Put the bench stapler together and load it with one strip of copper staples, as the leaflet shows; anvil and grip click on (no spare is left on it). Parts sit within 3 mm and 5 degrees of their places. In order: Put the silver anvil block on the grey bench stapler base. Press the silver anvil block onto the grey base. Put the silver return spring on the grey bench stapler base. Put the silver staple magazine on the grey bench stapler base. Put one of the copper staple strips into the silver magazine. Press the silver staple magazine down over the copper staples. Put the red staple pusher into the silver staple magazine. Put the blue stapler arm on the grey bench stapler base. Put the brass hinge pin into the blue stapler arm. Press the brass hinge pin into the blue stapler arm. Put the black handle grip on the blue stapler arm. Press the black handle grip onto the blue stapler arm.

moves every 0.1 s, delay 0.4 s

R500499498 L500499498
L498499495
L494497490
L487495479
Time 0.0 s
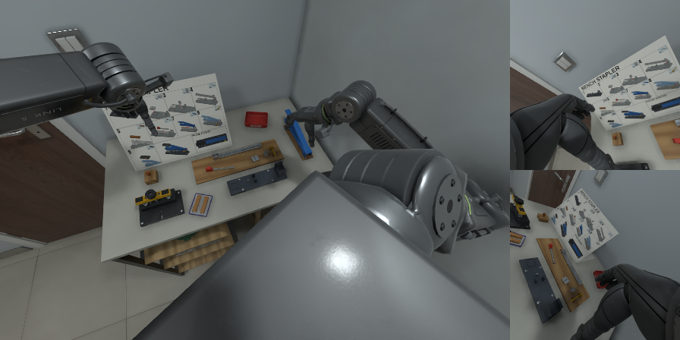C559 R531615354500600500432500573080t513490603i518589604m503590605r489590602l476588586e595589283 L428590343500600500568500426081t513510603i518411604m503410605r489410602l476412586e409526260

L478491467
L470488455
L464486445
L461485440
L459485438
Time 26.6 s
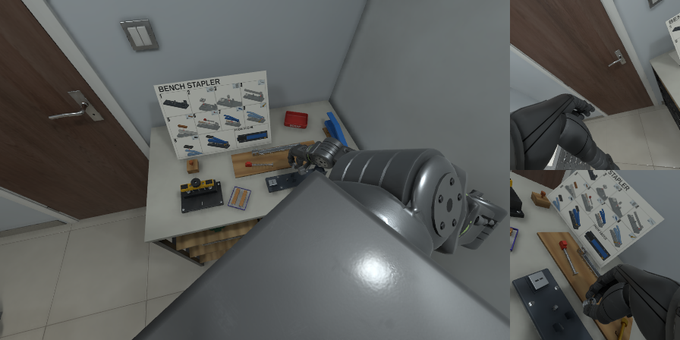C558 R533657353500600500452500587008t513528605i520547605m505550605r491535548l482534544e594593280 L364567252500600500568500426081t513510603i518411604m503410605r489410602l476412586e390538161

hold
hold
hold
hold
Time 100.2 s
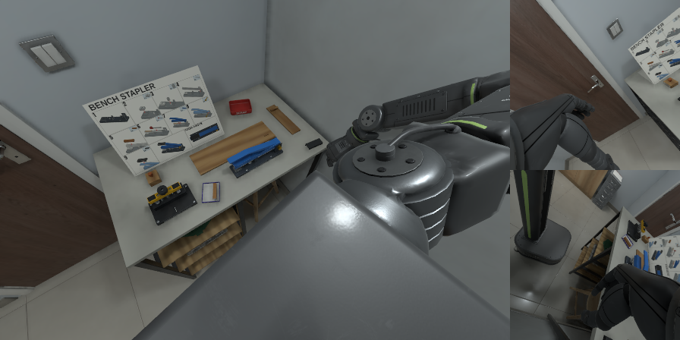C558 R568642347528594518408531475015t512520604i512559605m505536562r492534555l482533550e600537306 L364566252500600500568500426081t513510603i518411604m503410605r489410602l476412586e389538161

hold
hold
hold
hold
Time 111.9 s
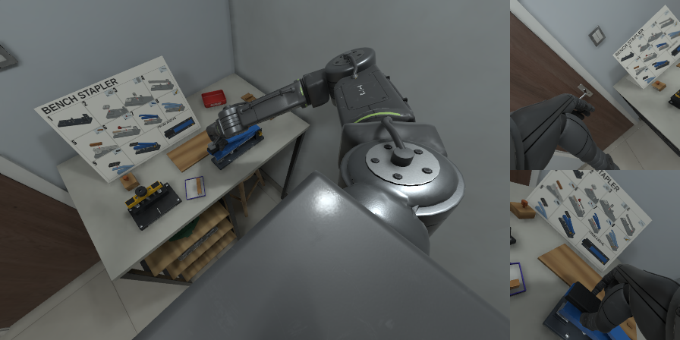C558 R463640365499600501433499574020t512515604i512559606m506538552r491536547l482535542e548563346 L365566251500600500568500426081t513510603i518411604m503410605r489410602l476412586e390538160

R501495500r500500502l500500501
R500490501r500500503l500500501
R498485503r500500502l500500501
R494484507r500500502
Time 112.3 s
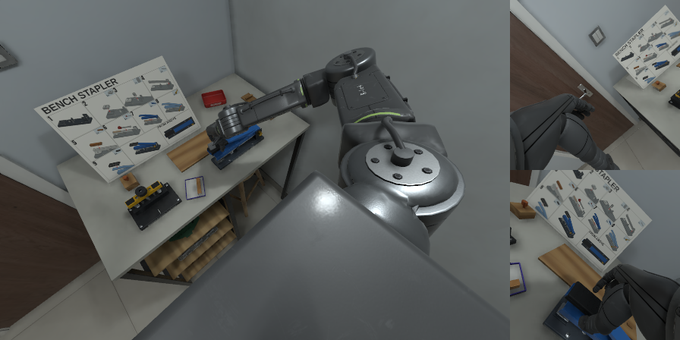C558 R463640365499600501433499574027t512512604i512566606m506537558r491534551l482533547e548563346 L365566251500600500568500426081t513510603i518411604m503410605r489410602l476412586e390538160

R489489513499500499500l501500501
R487498516
R489508514e482501503
R494515508l500499501
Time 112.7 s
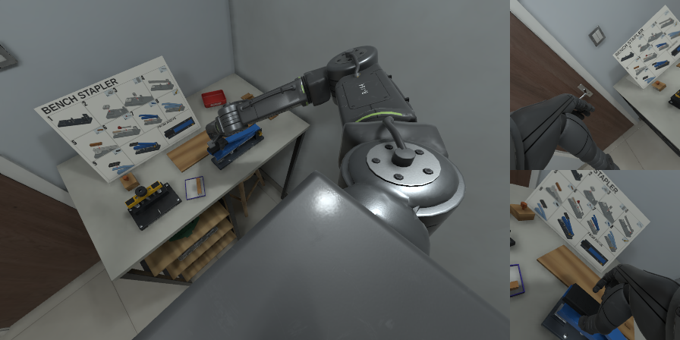C558 R463637366499600501433499574027t512512604i512566606m506537562r491534554l481534548e549562346 L365566251500600500568500426081t513510603i518411604m503410605r489410602l476412586e390538160

R498516504
R501513500
R502513500t501503501
hold
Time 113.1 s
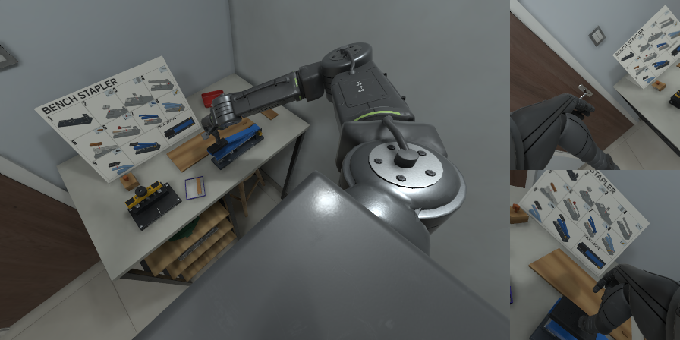C558 R459636370500600500432500574027t512512604i512566606m506537562r491534555l482534549e545561347 L365566251500600500568500426081t513510603i518411604m503410605r489410602l476412586e390538160

hold
R503512501501500500500t502503501
R503512501t503504501
hold
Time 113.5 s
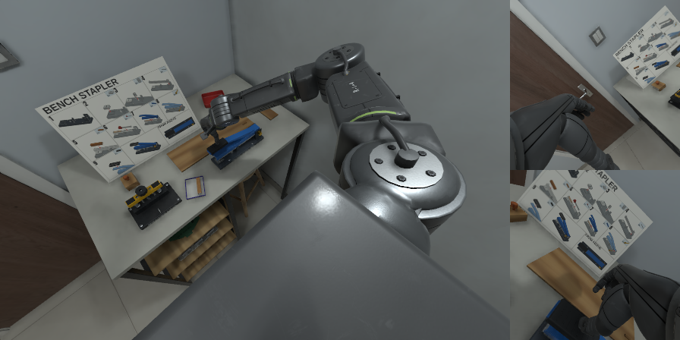C558 R458637372500600499432500574028t511511604i512566606m506537562r492534555l482533550e542562349 L365566252500600500568500426081t513510603i518411604m503410605r489410602l476412586e390538162

hold
R503509501t503505501
R503505500
R506500496502500502500t503505500
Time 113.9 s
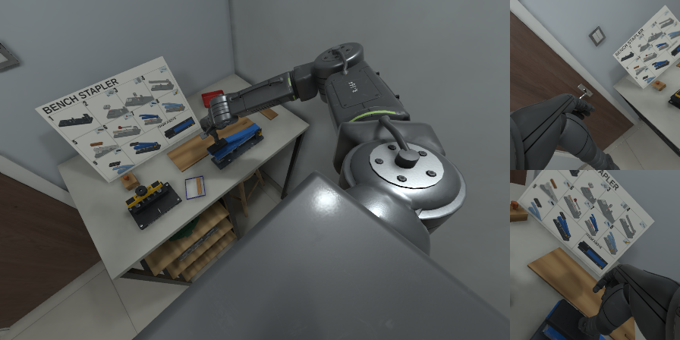C558 R458637372500600498432501574028t511510604i512566606m506537562r492534555l482533550e542561349 L364566252500600500568500426081t513510603i518411604m503410605r489410602l476412586e390538162

R510496491503500503500
R514498485503500504500
R516502481503500504500t502501500
R514506483t501499500
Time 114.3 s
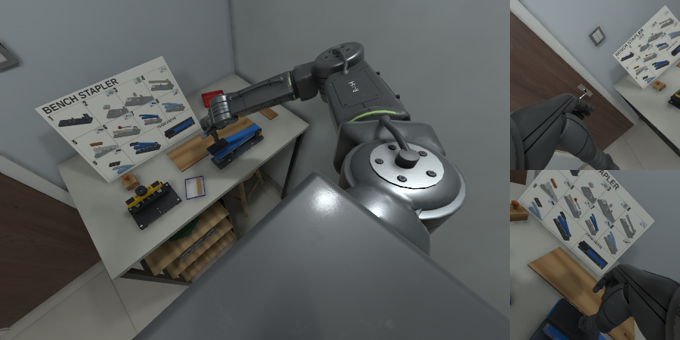C558 R458637372501600498432502574027t512511605i512566606m506537562r492534555l482533550e542561349 L364566252500600500568500426081t513510603i518411604m503410605r489410602l476412586e390538162

R509510489501499502500t501497500
R505511495t500493501
Rt500489502
Rt500488502
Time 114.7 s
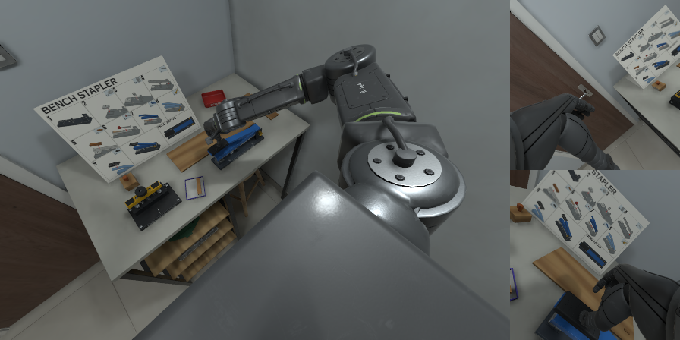C559 R462637367498600501432498574021t514517604i512566606m506537562r492534555l482533550e548561346 L365566251500600500568500426081t513510603i518411604m503410605r489410602l476412586e390538160

Rt500487502
Rt499485502
Rt499484502
Rt499497502i500494500
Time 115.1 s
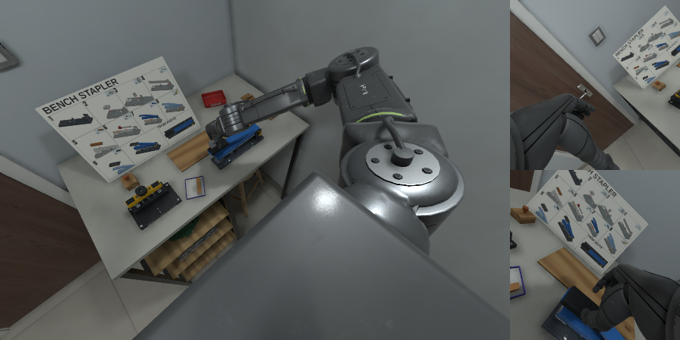C558 R463637366496600502432496573018t514521603i512566606m506537562r492534555l482533550e549562347 L364566252500600500568500426081t513510603i518411604m503410605r489410602l476412586e389538162

Rt499500501
Rt499501501i500493500
Rt499501501i500493500
Rt499499501i500493499
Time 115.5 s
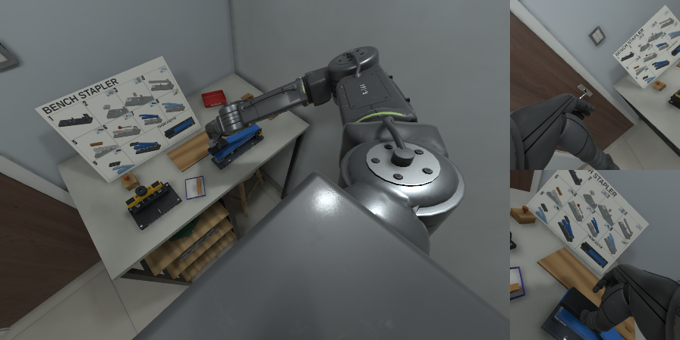C558 R463637366496600501432497573020t513519604i512566606m506537562r492534555l482533550e549562347 L364566252500600500568500426081t513510603i518411604m503410605r489410602l476412586e390538162

Rt499499501i500493499
Rt499500501i501494500
hold
Rt499500501i500501500
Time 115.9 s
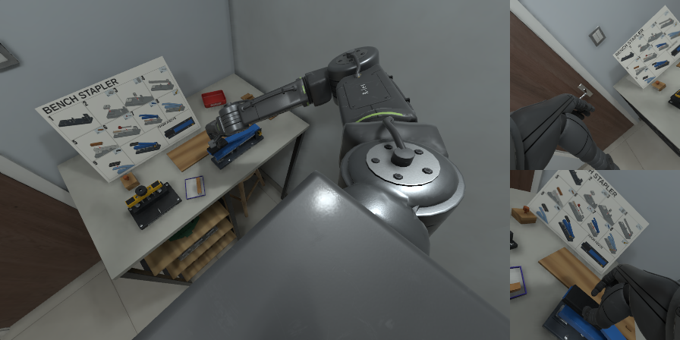C558 R463637366496600501432497573009t513525603i513557606m506537562r492534555l482533550e549562347 L364566252500600500568500426081t513510603i518411604m503410605r489410602l476412586e389538162

Rt499501501
hold
Rt499502501
hold
Rt499502501
R501511502t499503501
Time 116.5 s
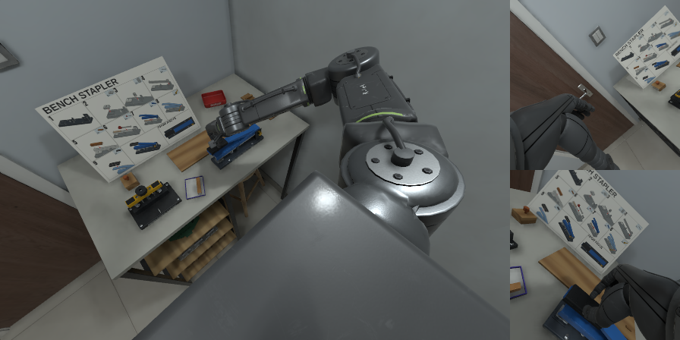C558 R463637366496600501432497573006t514526604i513553605m506537562r492534555l482533550e549562347 L364566252500600500568500426081t513510603i518411604m503410605r489410602l476412586e389538162

hold
Rt499504500
Rt499505500
Rt500506500
hold
Rt500506499i500499500
Rt500508498i501494499m500500499r500500499l501500499
Rm500500498r500500498l501500498
Rm500500497r500500497
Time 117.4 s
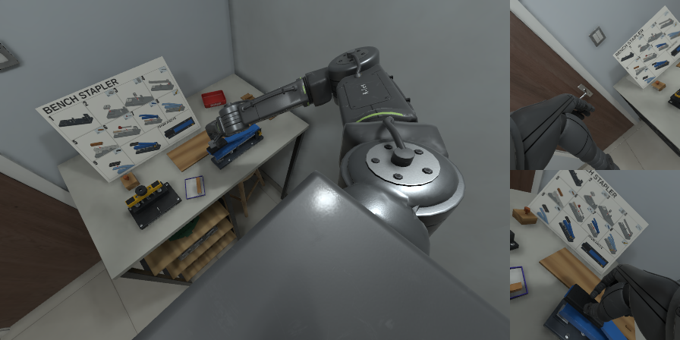C558 R463637366496600501431497573002t513530605i513553605m506537562r492534555l482533550e549562348 L364566252500600500568500426081t513510603i518411604m503410605r489410602l476412586e389538162

Rt500508497i500498499m500500497l500500498
Rr500500498
Ri500499500r500501498l500501499
Rt500507498m500500499l500501499
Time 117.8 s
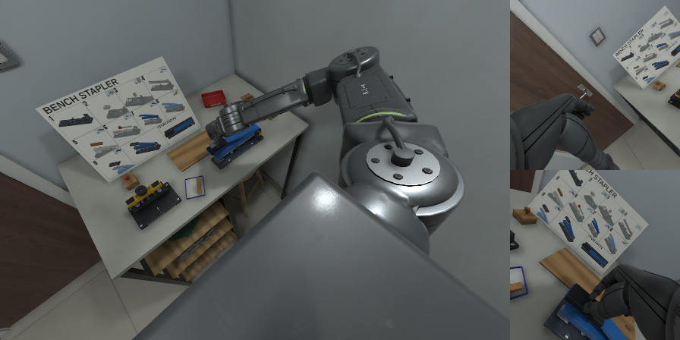C558 R463637366496600501431497573000t513531605i513550605m506537561r492534555l482533550e549562348 L364566252500600500568500426081t513510603i518411604m503410605r489410602l476412586e389538162

hold
hold
hold
hold
hold
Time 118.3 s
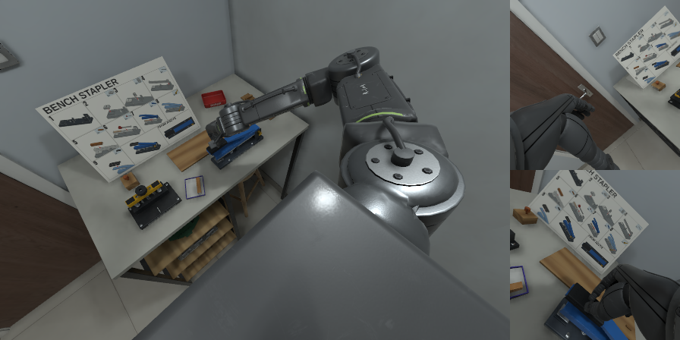C558 R463637366496600501431497573000t513532605i514546604m506537558r492535551l482534547e549562348 L364566252500600500568500426081t513510603i518411604m503410605r489410602l476412586e389538162

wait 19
R500511504
R500510504
R500509504
R500508504
R500507504
hold
R501507503
hold
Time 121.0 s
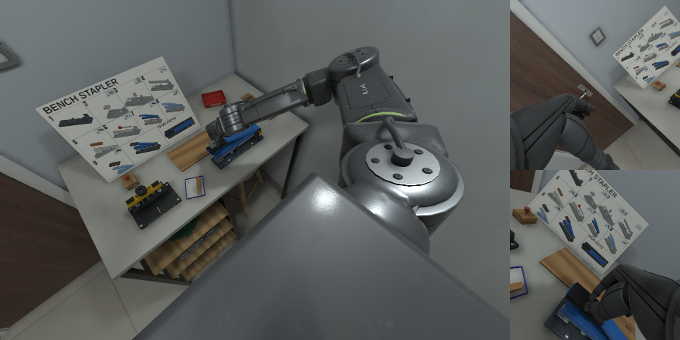C558 R463637366496600501431496573000t513532605i514546604m506537558r492535551l482534547e549562348 L364566252500600500568500426081t513510603i518411604m503410605r489410602l476412586e389538162

hold
R501509502
R502511501
hold
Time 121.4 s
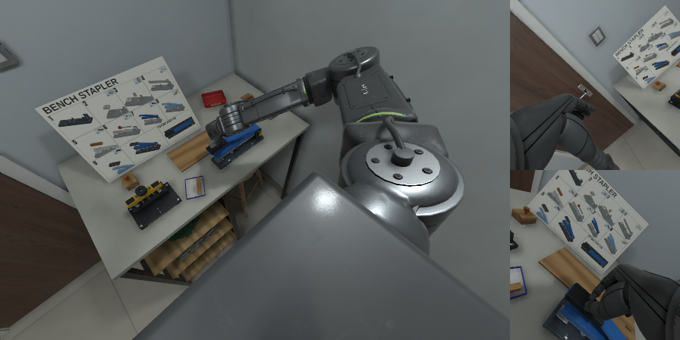C558 R463637366496600501431497573000t514533604i514546604m506537558r492535551l482534547e549562347 L364566252500600500568500426081t513510603i518411604m503410605r489410602l476412586e389538162

hold
hold
hold
R500502503500500500500
hold
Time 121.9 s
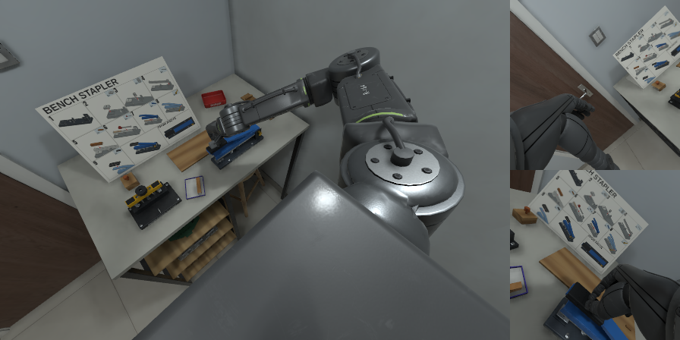C558 R463637366496600502431496573000t514535604i514546604m506537558r492535551l482534547e549563347 L364566252500600500568500426081t513510603i518411604m503410605r489410602l476412586e389538162

hold
R501502501
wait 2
R501499500
hold
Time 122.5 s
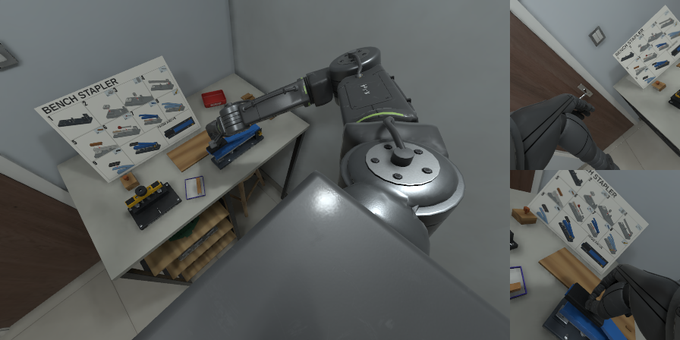C558 R463637365496600501431496573000t514535604i514547604m506537558r492535551l482534547e550562346 L364566252500600500568500426081t513510603i518411604m503410605r489410602l476412586e390538161

hold
R501500499
hold
hold
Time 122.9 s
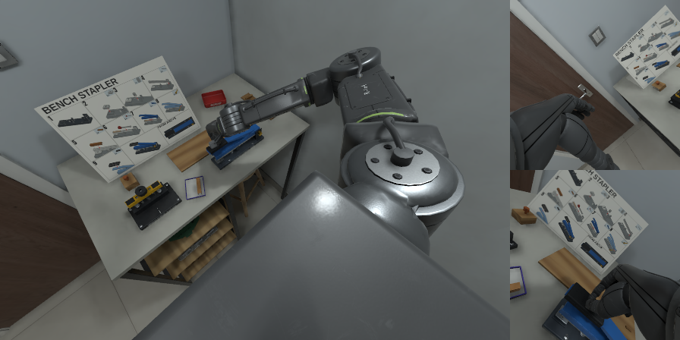C558 R463637365496600501431496573000t513536604i514547604m506537558r492535551l482534547e550562346 L365566252500600500568500426081t513510603i518411604m503410605r489410602l476412586e390538161

Rt500494501i500505501m500500501r500500501l500500501
Rt500483502i499514501m500500502r500499503l501499502
Rt500476501i499518501m499501503r500499504l501499503
Rt499477500i499514500m500500502
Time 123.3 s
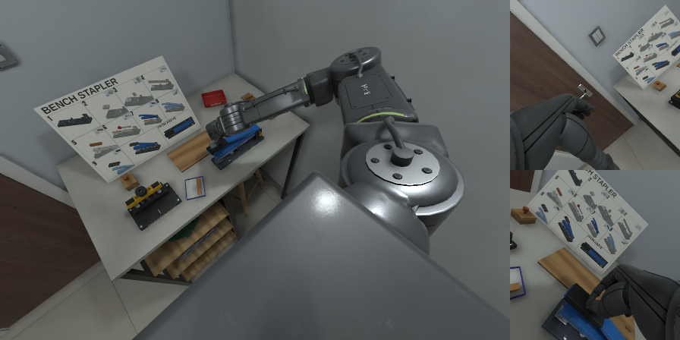C558 R463637365496600501431496573000t513537603i514547605m506537558r492535551l482534547e550562346 L365566251500600500568500426081t513510603i518411604m503410605r489410602l476412586e390538160

Rt499481499m500500502
Rt500493500m500499502l500500501
Rt500499500
Rt500503500
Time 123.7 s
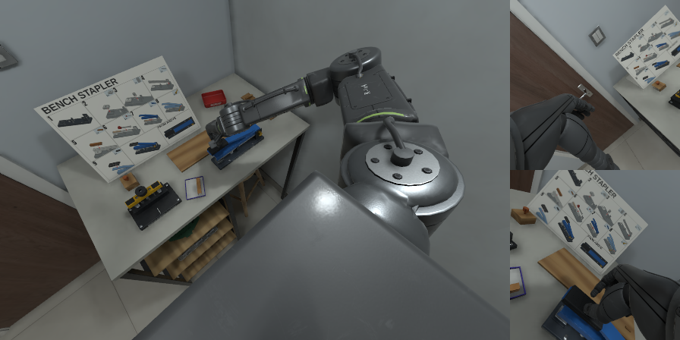C558 R463637365496600502431496573004t513529604i513556606m506537559r492534553l482533548e550562346 L365566251500600500568500426081t513510603i518411604m503410605r489410602l476412586e390538161

hold
hold
R502502500
R502502500500501500500
R502493499
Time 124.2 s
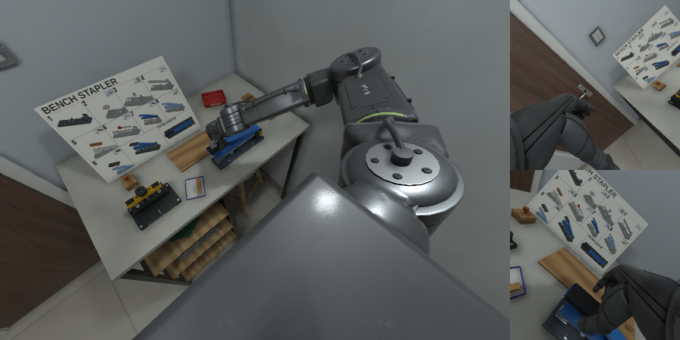C558 R463637365496600501431496573027t513511604i513566605m505536562r492534555l482533550e550562346 L365566251500600500568500426081t513510603i518411604m503410605r489410602l476412586e390538160

R503481499
R509469498
R517462496
R527459493
R535460491
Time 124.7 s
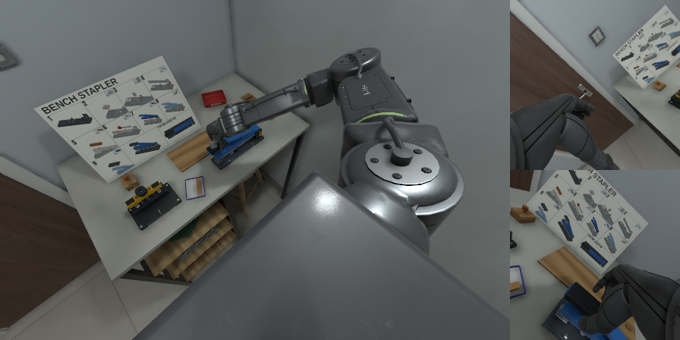C558 R464637365496600501432496573027t513512604i513566605m505536562r492534555l482533550e550562346 L365566251500600500568500426081t513510603i518411604m503410605r489410602l476412586e390538160

R538462490
R538464491
R533469492
R528475493
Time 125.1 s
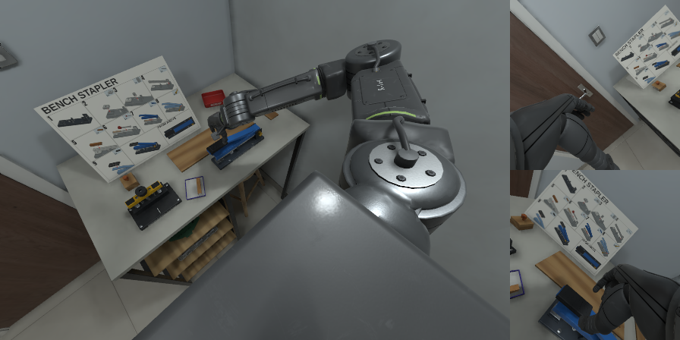C558 R468626364496600502432496573027t513512604i513566605m505536562r492534555l482533550e558557344 L365566251500600500568500426081t513510603i518411604m503410605r489410602l476412586e390538160

R520481495
R513487496
R507493497
hold
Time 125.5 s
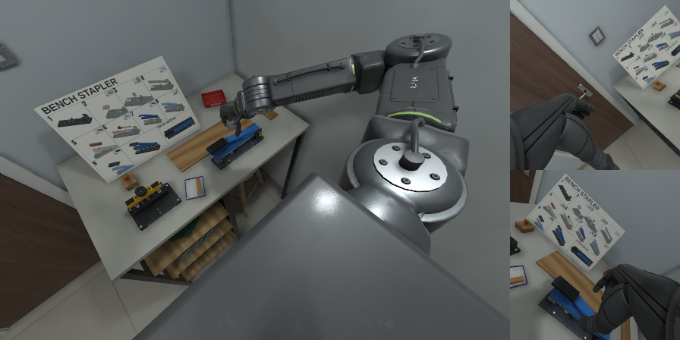C558 R480614361496600502432496573027t513512604i513566605m505536562r492534555l482533550e571552338 L365566251500600500568500426081t513510603i518411604m503410605r489410602l476412586e390538161

hold
hold
R498502500
R494505501
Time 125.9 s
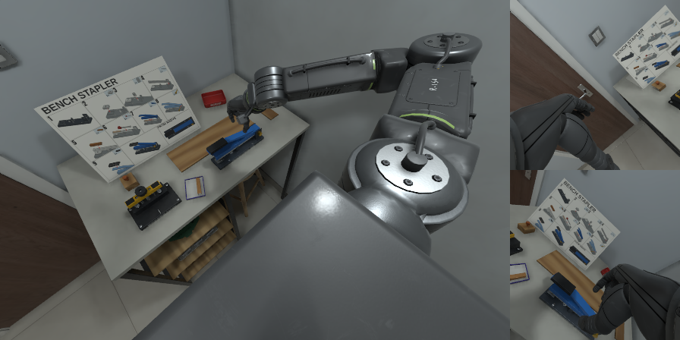C558 R485609360496600502432496573027t513512604i513566605m505536562r492534555l482533550e577550335 L365566252500600500568500426081t513510603i518411604m503410605r489410602l476412586e390538161

R486511504
R478516506
R470522507e464506520
R464526508e458508521
R461528509e454510520
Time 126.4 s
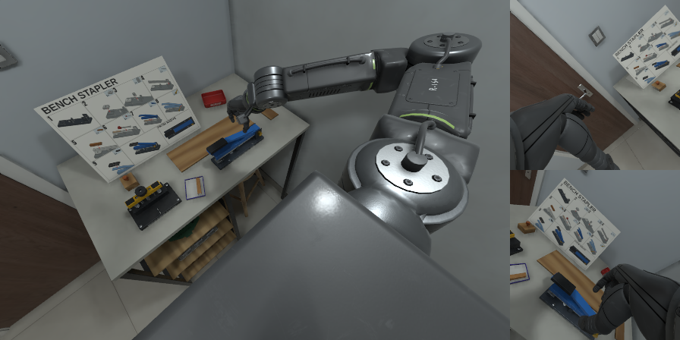C558 R485609360496600501432496573027t513512604i513566605m505536562r492534555l482533550e576551335 L365566252500600500568500426081t513510603i518411604m503410605r489410602l476412586e390538161

R462530509e456515516
R469535507e462519511
R479541504e469520507
R489542502
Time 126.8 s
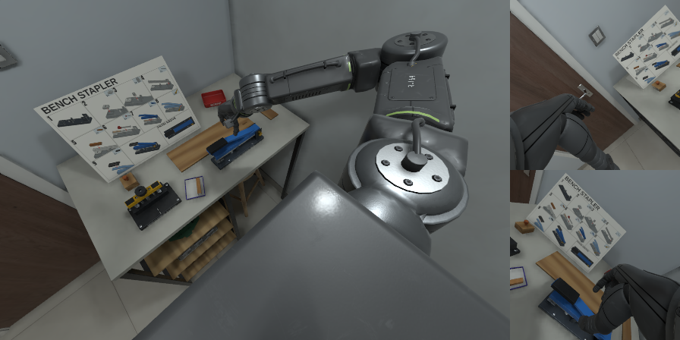C558 R477615362496600501432497573027t513512604i513566605m505536562r492534555l482533550e566553341 L365566252500600500568500426081t513510603i518411604m503410605r489410602l476412586e390538161

R496539500
R500530500
R501521499
R501511499
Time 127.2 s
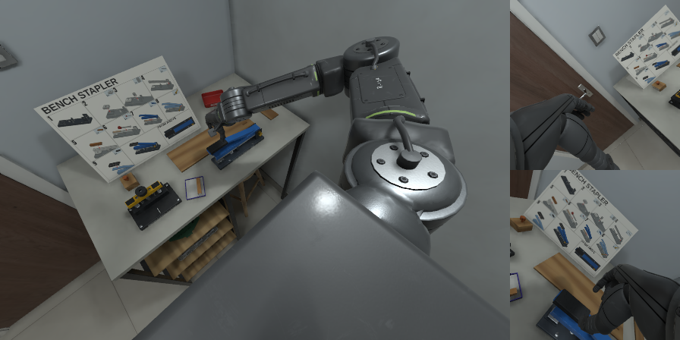C558 R465627365496600501432497573027t513512604i513566605m505536562r492534555l482533550e554558346 L365566251500600500568500426081t513510603i518411604m503410605r489410602l476412586e390538160

hold
hold
hold
Rt500503500i500497500
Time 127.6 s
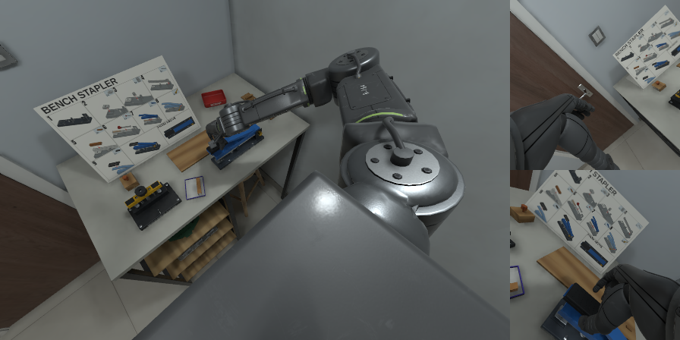C558 R463638365496600501432496573027t513512604i513566605m505536562r492534555l482533550e550563346 L365566251500600500568500426081t513510603i518411604m503410605r489410602l476412586e390538160

Rt500505500i500495500
Ri500495500
Rt500504500i500495500
Rt500504500i500495500
Ri500495500
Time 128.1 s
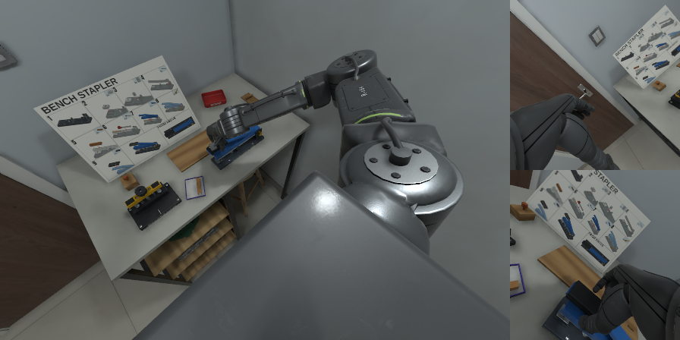C558 R463640365496600501432496573025t513513604i513565605m505536562r492534555l482533550e549564346 L365566251500600500568500426081t513510603i518411604m503410605r489410602l476412586e390538160

Rt500504500i500495500
Rt500501500i500497500
Rt501505499i501494498m500500498r500500498l500500498
Rt500505499m500500497
